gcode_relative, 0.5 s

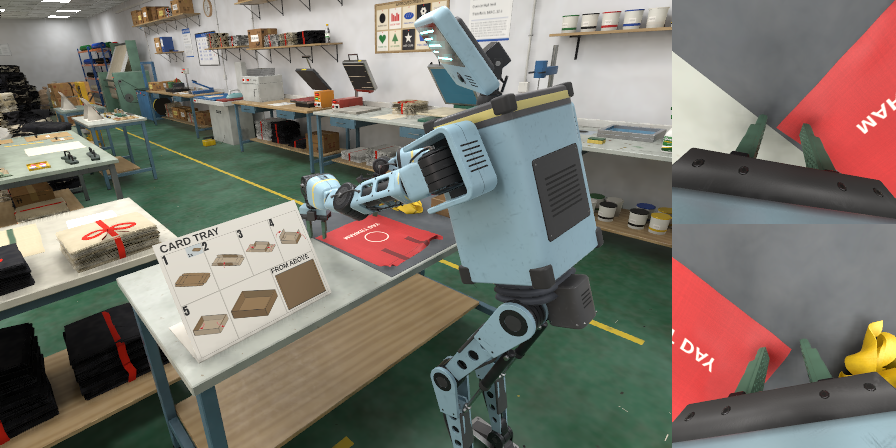R 649 -120 816, 9 15 -98, 79 -62 -3, 44. L 640 201 815, -2 -2 -100, -87 -50 2, 47. Base. Camera -525 1045 1474, 72 -58 -40, -64 -76 -5

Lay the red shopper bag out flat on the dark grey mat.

T1 G91 G1 X-10.2 Y8.3 Z0.0 A-0.1 B-0.3 C0.0 S15.2
T2 G91 G1 X-11.3 Y-7.4 Z0.0 A-0.1 B0.1 C0.1 S14.8
